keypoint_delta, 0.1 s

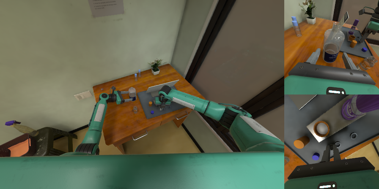R 154 745 441, 0 100 0, 100 0 -5, 11. L -113 711 541, 83 36 42, 45 0 -89, 77. Base. Head -1 52. Camera 775, 0 79 62, 100 0 0

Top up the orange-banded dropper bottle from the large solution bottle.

R500500500504500500495500500 L523509512500500500500500500 B500500500
